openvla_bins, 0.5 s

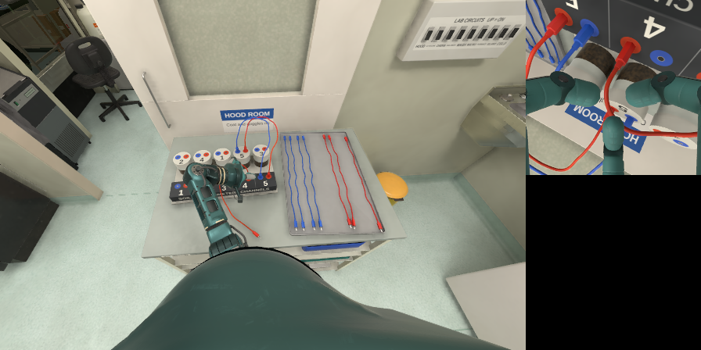R -79 -5 819, 30 -7 95, -95 -14 29, 26, tips 0 -21 137, 17 10 137, -20 11 136. Base. Head -8 54. Camera 1650, 0 -58 -81

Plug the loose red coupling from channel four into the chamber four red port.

119 135 68 109 114 95 43 128 128 128 128 128 128 129 127 128 128 128 128 128 128
